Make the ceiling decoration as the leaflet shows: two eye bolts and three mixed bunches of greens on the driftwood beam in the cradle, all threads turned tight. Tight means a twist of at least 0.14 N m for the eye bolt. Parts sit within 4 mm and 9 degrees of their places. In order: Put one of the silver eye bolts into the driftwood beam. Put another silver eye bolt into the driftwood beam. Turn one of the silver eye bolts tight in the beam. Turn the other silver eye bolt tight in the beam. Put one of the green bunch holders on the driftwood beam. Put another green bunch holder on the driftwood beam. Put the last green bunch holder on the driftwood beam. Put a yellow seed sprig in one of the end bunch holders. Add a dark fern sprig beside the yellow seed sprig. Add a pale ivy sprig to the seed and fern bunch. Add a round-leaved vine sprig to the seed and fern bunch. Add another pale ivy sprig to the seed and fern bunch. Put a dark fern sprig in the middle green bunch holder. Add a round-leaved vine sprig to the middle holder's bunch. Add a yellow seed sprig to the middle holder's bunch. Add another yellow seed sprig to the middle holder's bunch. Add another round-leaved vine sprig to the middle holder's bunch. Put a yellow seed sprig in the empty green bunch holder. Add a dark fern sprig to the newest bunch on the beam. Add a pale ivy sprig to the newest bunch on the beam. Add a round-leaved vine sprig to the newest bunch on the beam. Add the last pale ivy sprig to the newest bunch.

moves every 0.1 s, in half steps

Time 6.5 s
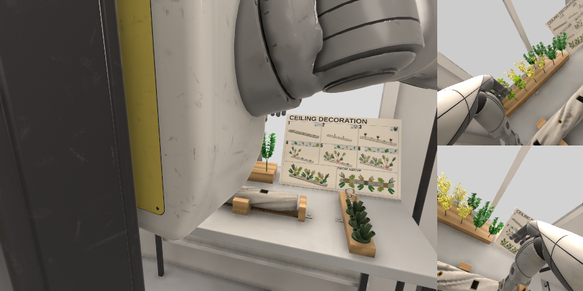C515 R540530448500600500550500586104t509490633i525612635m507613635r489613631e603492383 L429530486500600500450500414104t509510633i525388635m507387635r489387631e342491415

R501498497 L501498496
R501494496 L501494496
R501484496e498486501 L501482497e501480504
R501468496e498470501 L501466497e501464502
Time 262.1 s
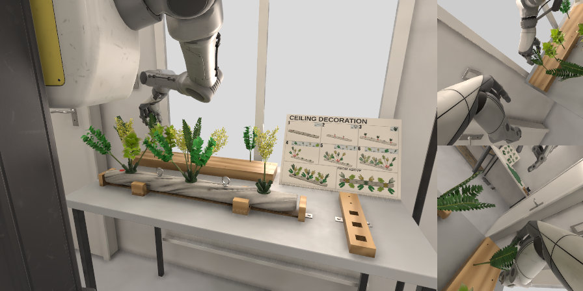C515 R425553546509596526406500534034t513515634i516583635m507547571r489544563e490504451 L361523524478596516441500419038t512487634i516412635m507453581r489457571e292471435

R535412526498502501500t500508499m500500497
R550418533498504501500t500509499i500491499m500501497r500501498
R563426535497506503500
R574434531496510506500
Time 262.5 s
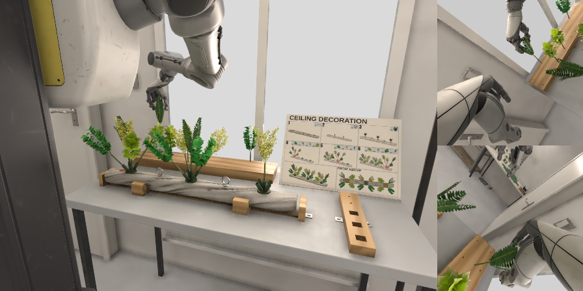C515 R434536553509597524407500536033t513516634i516582635m507548568r489545561e494493455 L361523524478596516441500419038t512487634i516412635m507453581r489457571e292471435

R584440523494512506500t500508499r500501499
R592448514494512506500t500508499
R596454502492512507500t500508499e547470502
R599462493492512507500t500508499e558478497
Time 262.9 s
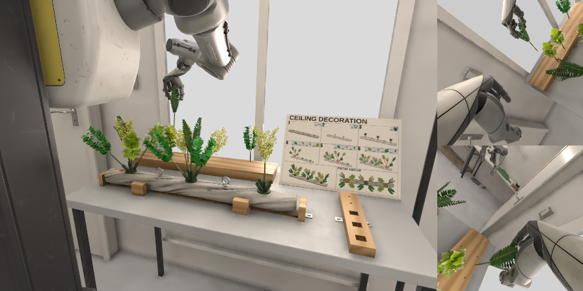C515 R450527557506598520410497543033t513516634i516581635m507548568r489546560e503487456 L361523524478596516441500419038t512487634i516412635m507453581r489457571e292471435

R602468483493512505500t500508499
R605474474493512505500t499508499
R602478464492512507500t499508499i501492499
R599484457492512507500t499507499
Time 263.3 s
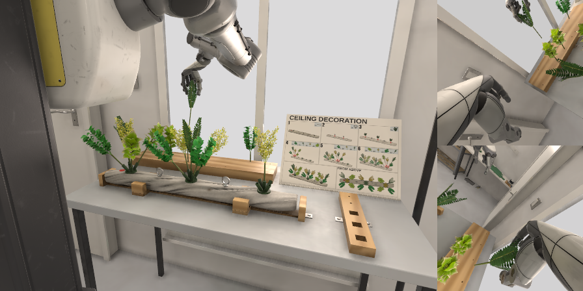C515 R474520552503599514415496552032t513517634i516581635m507548568r489546560e520487452 L361523524478596516441500419038t512487634i516412635m507453581r489457571e292471435

R598490453492512507500t499507499
R598492447492512507500t499507499
R594496442492512507500t499508500
R591500439492512507500t499508500
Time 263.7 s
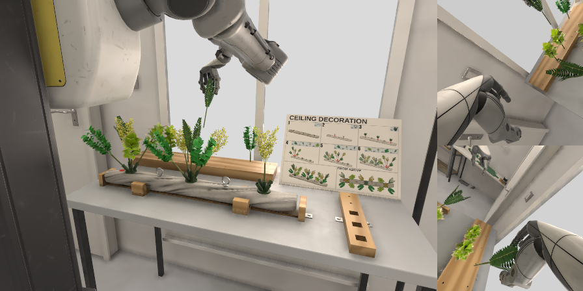C515 R494518542499600509420494560032t513517634i516581635m507548568r489546560e537491442 L361523524478596516441500419038t512487634i516412635m507453581r489457571e292471435

R590502437492512507500t499508499
R589504433491512505500t499508499
R586506430492512507500t499508499
R585510428492512507500t499507499
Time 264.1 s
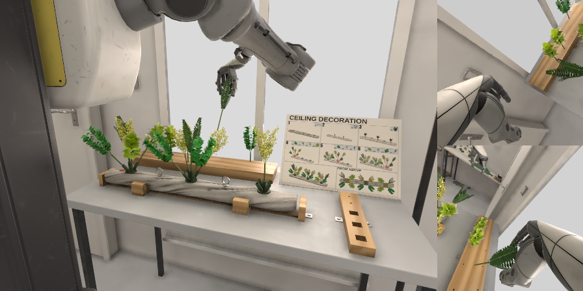C515 R512519528495600504426494567032t513517634i516581635m507548568r489546560e551495429 L361523524478596516441500419038t512487634i516412635m507453581r489457571e292471435

R582512425492512507500t499507499
R579512424492512507500t499507499
R577514424492512507500t498507499
R577516422490512508500t498507499
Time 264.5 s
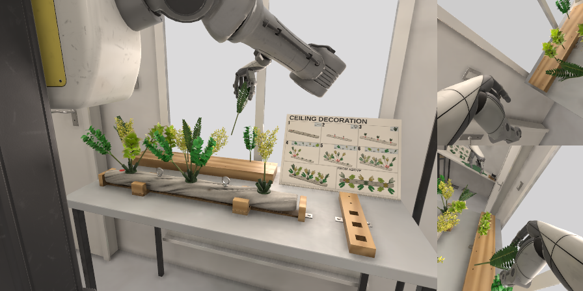C515 R529522512491600500433494574032t513517634i516581635m507548568r489546560e563498412 L361523524478596516441500419038t512487634i516412635m507453581r489457571e292471435

R574516421490512508500t498507499e543496423
R572516420492512507500t498508499
R569518419491512505500t498508499
R568522417491512505500t498508499
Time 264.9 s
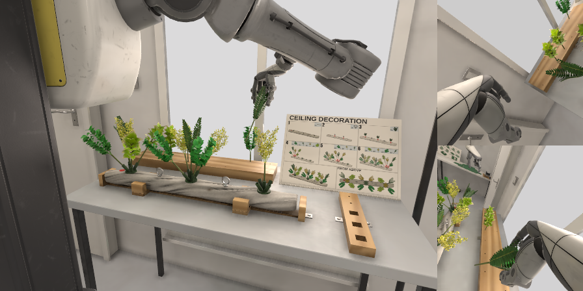C515 R544526496486599495440495580032t513517634i516581635m507548568r489546560e572497394 L361523524478596516441500419038t512487634i516412635m507453581r489457571e292471435

R566522416492512507500t498507499
R563524414492512507500t498507499
R561524415492512507500t498507499i501493499
R559526414492512507500t498508499
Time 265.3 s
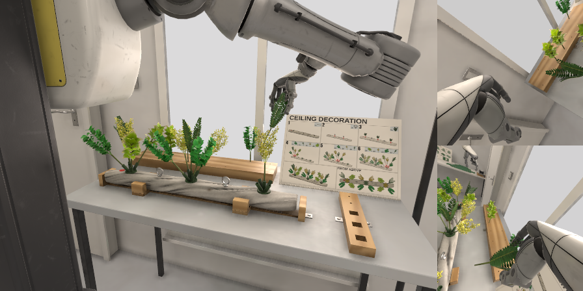C515 R556530480481598492447497585032t513517634i516581635m507548568r489546560e577495376 L361523524478596516441500419038t512487634i516412635m507453581r489457571e292471435

R555530415491512505500t498508499
R549534415491512505500t498508499
R535538424493510505500t498507499
R519542438495508504500t498507499
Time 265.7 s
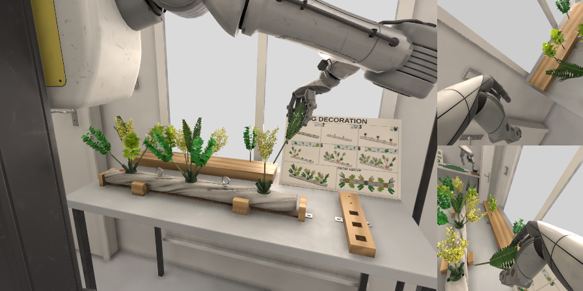C515 R567537463476596489455499589032t513517634i516581635m507548568r489546560e579494359 L361523524478596516441500419038t512487634i516412635m507453581r489457571e292471435

R505534460t498508499
R495522479496502501500t498508499
R493510492498500501500t498508499
Rt498507499
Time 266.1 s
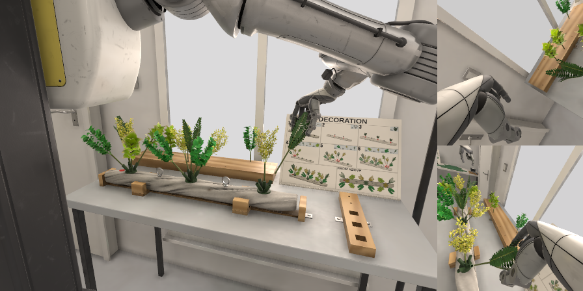C515 R568544455474596487457500590032t513517634i516581635m507548568r489546560e578496354 L361523524478596516441500419038t512487634i516412635m507453581r489457571e292471436

Rt498507499
Rt498508499
Rt498508499
Rt498508499
R497498499t498507499
R496498501t498507499
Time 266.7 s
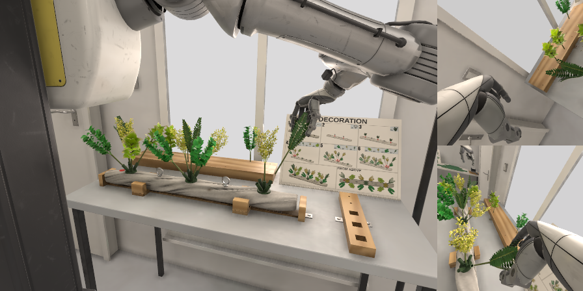C515 R568544455474596487457500590032t513517634i516581635m507548568r489546560e578496354 L361523524478596516441500419038t512487634i516412635m507453581r489457571e292471436

R496498499t498508499
Rt498508499
Rt498508499
Rt498507499
R497502499t498507499
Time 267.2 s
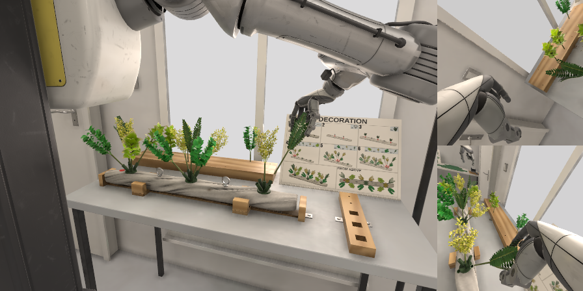C515 R567544456474596487457500590032t513517634i516581635m507548568r489546560e578496354 L361523524478596516441500419038t512487634i516412635m507453581r489457571e292471436

R495510498t498508499
R492518494t498508499
R489518493t497508499
R487516492t497507499
